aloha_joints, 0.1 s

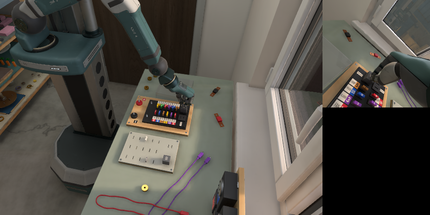R joints -90 56 99 -12 2, 43 599 776, -2 0 -100, 2 100 0, 0, tips 14 41 124, 17 51 125, 7 45 63. Torso joints 645. Base. Camera 769 659 1533, -66 -15 -73, -22 98 -1
[-1.572, 0.972, 1.730, -0.204, 0.031, 0.00, 0.014, 0.041, 0.124, 0.017, 0.051, 0.125, 0.007, 0.045, 0.063, 0.645, 0.000, 0.000, 0.000]

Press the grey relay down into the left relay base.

[-1.571, 0.963, 1.730, -0.181, 0.028, 0.00, 0.017, 0.053, 0.120, 0.019, 0.038, 0.120, 0.006, 0.045, 0.063, 0.645, 0.000, 0.000, 0.000]
